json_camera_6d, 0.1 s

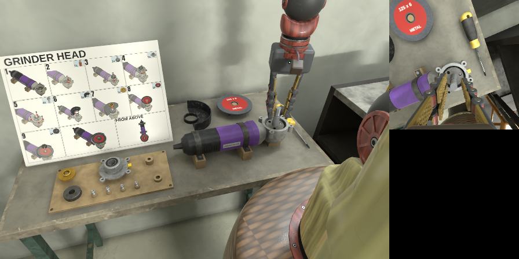R 232 -56 720, 2 77 64, 99 6 -10, 30. Camera 1345, -2 -77 -64
{"arm": {"position": [0.232, -0.056, 0.720], "rotation": [0.117, -0.636, 0.762, 0.993, 0.061, -0.102], "gripper": 0.030}}

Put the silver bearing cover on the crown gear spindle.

{"arm": {"position": [0.222, -0.075, 0.700], "rotation": [0.104, -0.643, 0.759, 0.994, 0.052, -0.093], "gripper": 0.056}}
